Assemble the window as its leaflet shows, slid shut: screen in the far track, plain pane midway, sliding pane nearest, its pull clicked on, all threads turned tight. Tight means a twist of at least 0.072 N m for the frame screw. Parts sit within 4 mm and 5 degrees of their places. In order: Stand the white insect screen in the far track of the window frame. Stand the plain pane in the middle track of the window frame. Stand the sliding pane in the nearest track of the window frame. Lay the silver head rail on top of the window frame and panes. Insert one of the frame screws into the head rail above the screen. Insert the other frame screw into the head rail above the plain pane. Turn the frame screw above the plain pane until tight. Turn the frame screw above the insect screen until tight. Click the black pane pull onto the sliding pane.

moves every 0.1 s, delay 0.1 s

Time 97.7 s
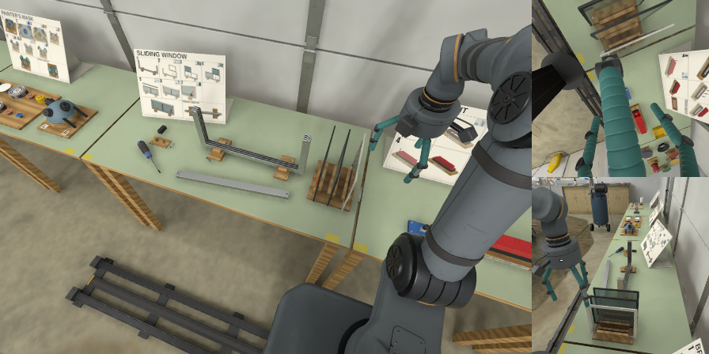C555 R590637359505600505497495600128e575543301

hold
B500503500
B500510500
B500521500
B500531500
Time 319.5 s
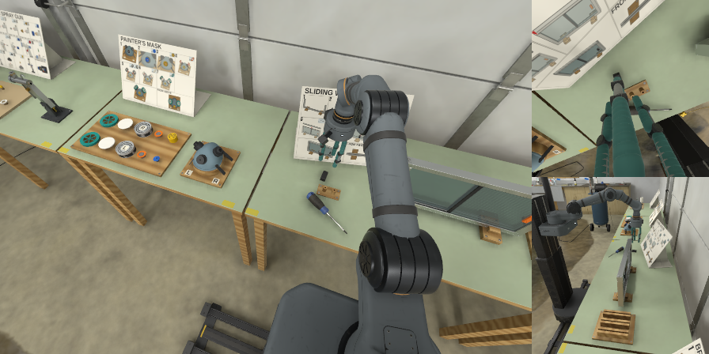C555 R562697404500600498600500502052e561594354

R501528501502493500500
R501518501
R501508501
R501502500
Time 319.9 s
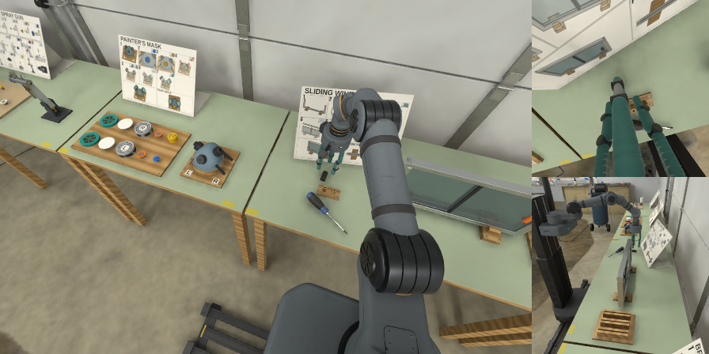C555 R563706404500600500600500508052e562599355

R500500500500500500500
R500500500
hold
hold
hold
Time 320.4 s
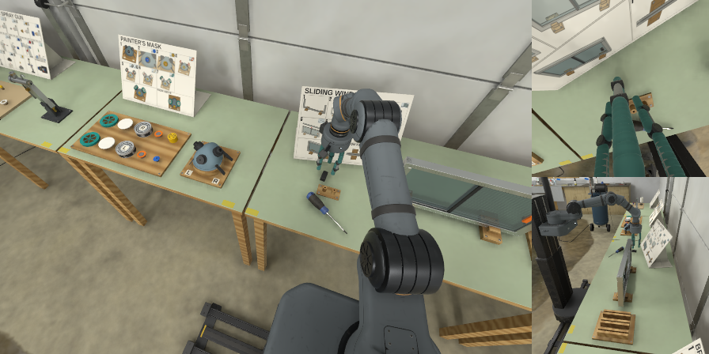C555 R563706404500600500600500508051e562599355

R500511500500500500492
R500522500
R500524500
R500519501
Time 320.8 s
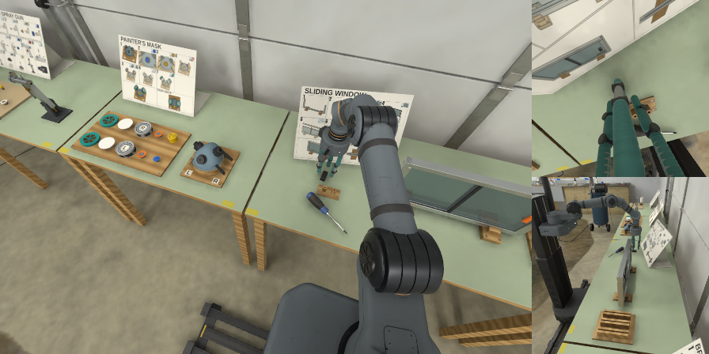C555 R563712404500600500600500508044e562603355

R500512501
R500506500
hold
R500501500
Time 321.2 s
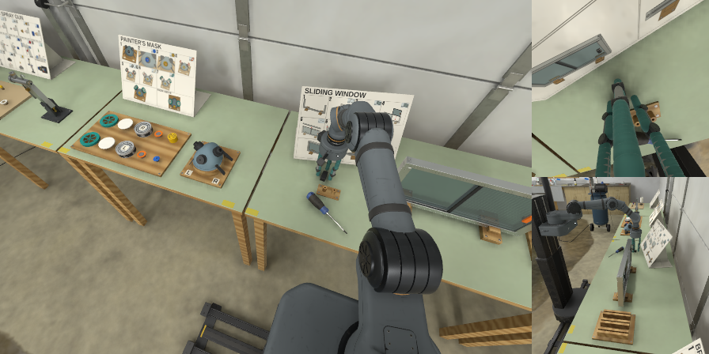C555 R563716404500600500600500508044e562609356

hold
R500500500500500500460
R500500500500500500460
R500500500500500500460
R500500500500500500460
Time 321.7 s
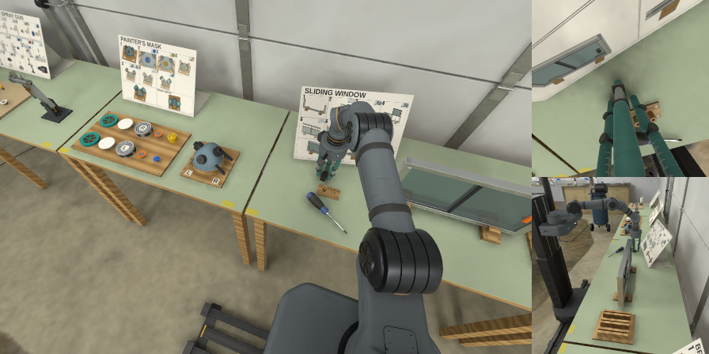C555 R563717404500600500600500508036e562609356

hold
hold
hold
hold
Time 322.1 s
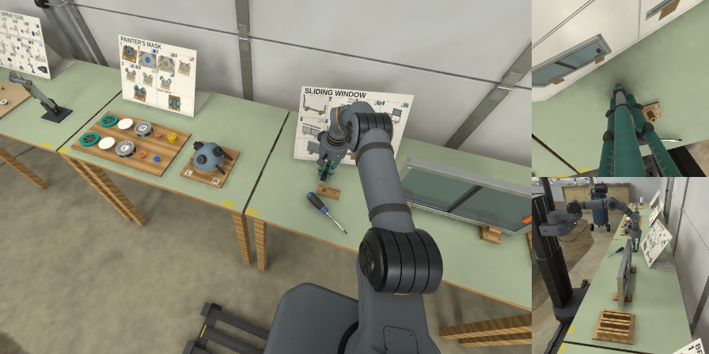C555 R563717404500600500600500508025e562609356

hold
hold
hold
hold
R500485499
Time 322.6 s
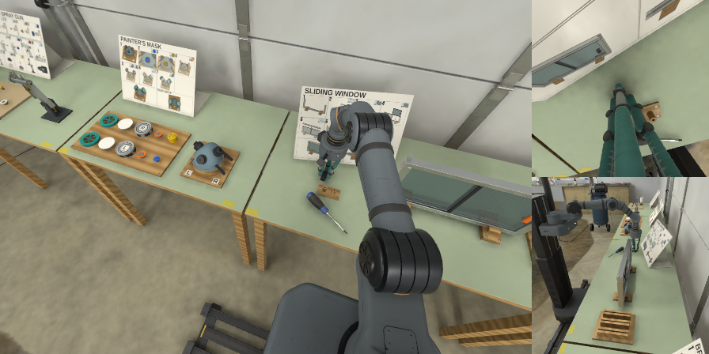C555 R563717404500600500600500508024e562609356

R498471496500501501500
R490464482497508502500
R482464467493515504500
R476467459490520506500
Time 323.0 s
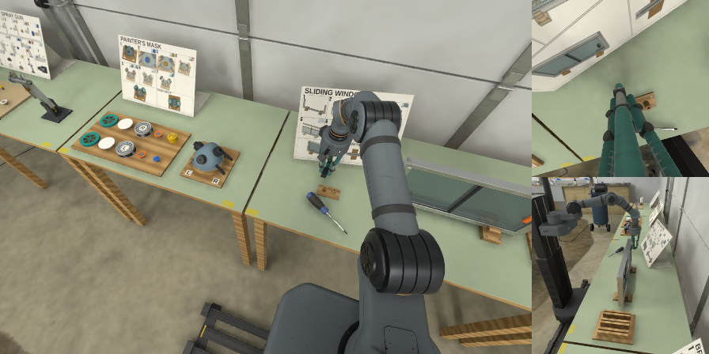C555 R561706401499600499600501503024e561597354

R475472455489524508500
R478475453489526509500
R486477451490526511500
R505482453492526512500
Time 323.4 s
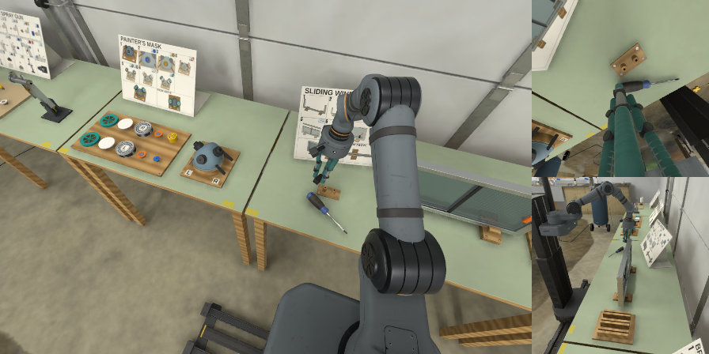C555 R551693382486598489594509468024e561579348

R526487459493526512500
R541494468493526513500
R549500476494526514500
R552503480496526514500
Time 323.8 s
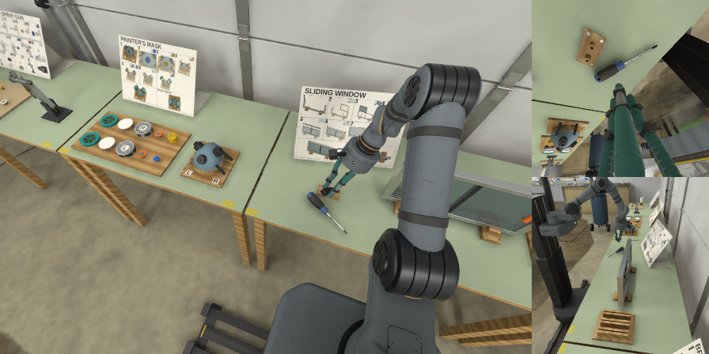C555 R560687365465593489572519433024e579570339

R553502481499526513500
R552502481500526512500
R552502482501526512500
R552502482502526512500
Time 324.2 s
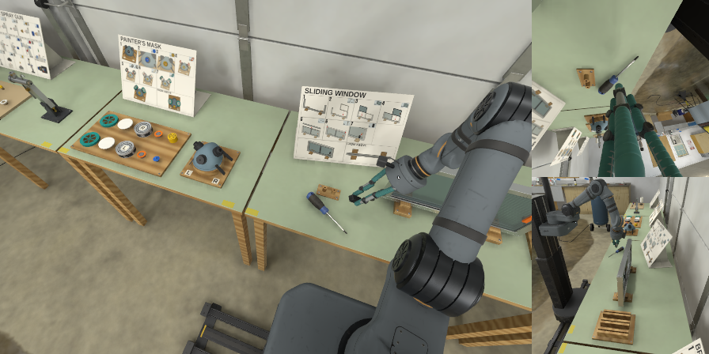C555 R583688357445584505535528411024e608574329

R553501482504526512500
R553501482505526511500
R553502482506526511500
R553502483507525510500
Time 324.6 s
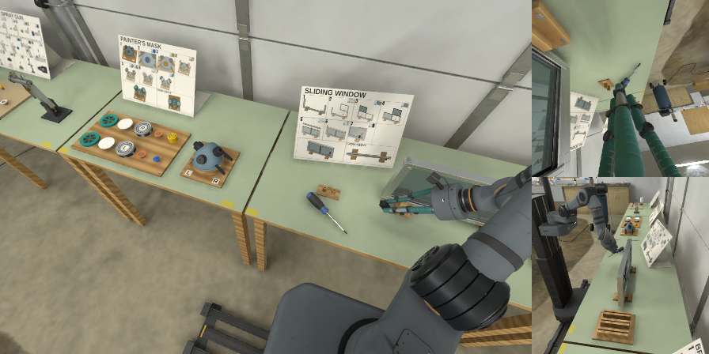C555 R606689349438571533492535407024e633581311

R553501483508525509500
R554501483509526508500
R554501483510527508500
R554501483510526507500
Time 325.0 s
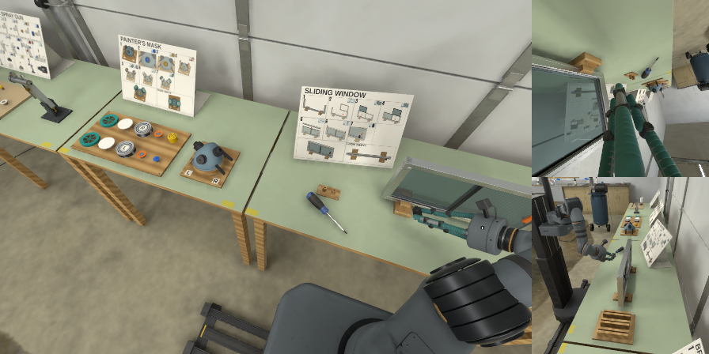C555 R633689340450555567447542426024e653594282

R555501483511526505500
R555501483512526504500
R555501482512526503500
R556501482512526502500
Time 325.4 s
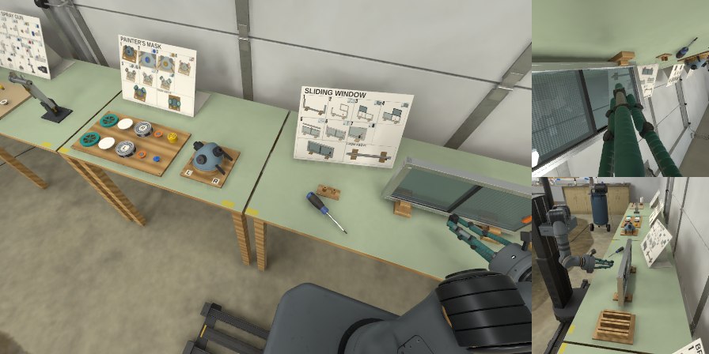C555 R654690334473540588423546456024e658603267

R556501482512527501500
R556501482512527500500
R556501483512527498500
R557502489512527497500
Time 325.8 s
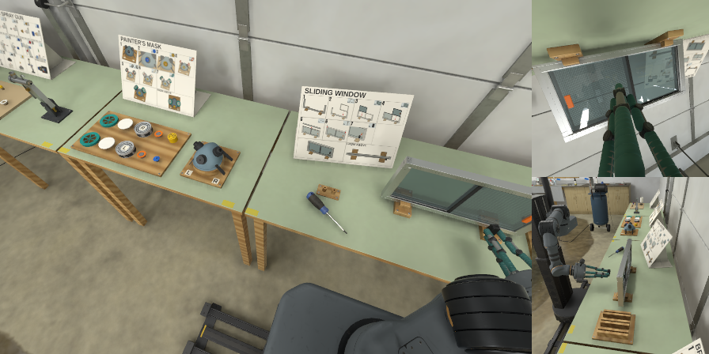C555 R680690325510522597413549498024e659616254

R555503497511525497500
R543505512507517497500
R529505524502508498500
R517504525500503500500
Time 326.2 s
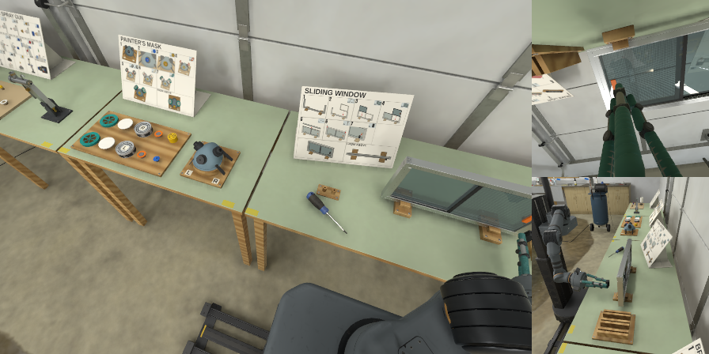C555 R703692323542505590420550534024e657630257

R509503518
R503501510
R500500505
hold
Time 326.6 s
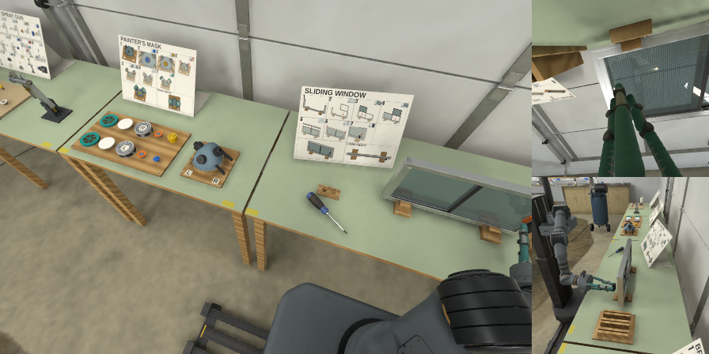C555 R708693331545505589422550537024e656633264

hold
hold
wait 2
R500500502
R501500504
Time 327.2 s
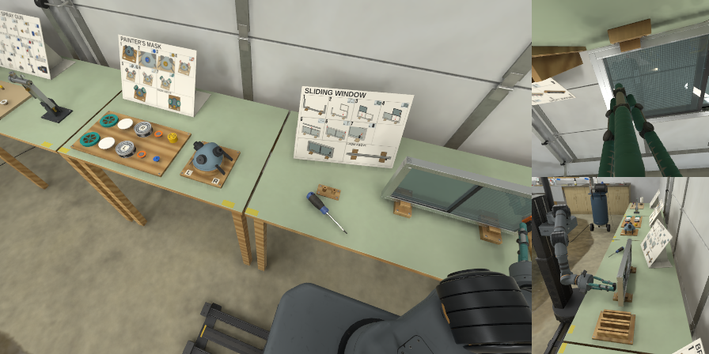C555 R708693331545505589421550536024e656633264

R501499505
R501499505500501501500
R502499505
R502499505
